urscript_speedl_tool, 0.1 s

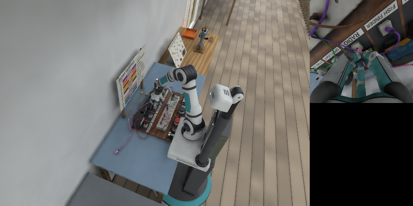R 53 1304 1127, -12 99 4, -93 -12 36, 2, tips 0 -9 147, 8 -2 147, 5 8 147, -6 7 147, -8 -3 146. Base. Camera 2196, 3 76 65, 100 -4 0

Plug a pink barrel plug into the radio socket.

speedl(in_tool([-0.007, -0.004, 0.022, 0.00, 0.00, 0.00]), a=5)
rq_move(255)
set_thumb([0.000, 0.000, 0.000])
set_index([0.000, 0.000, 0.000])
set_middle([0.000, 0.000, 0.000])
set_ring([0.000, 0.000, 0.000])
set_little([0.000, 0.000, 0.000])
set_base([0.000, 0.000, 0.00])
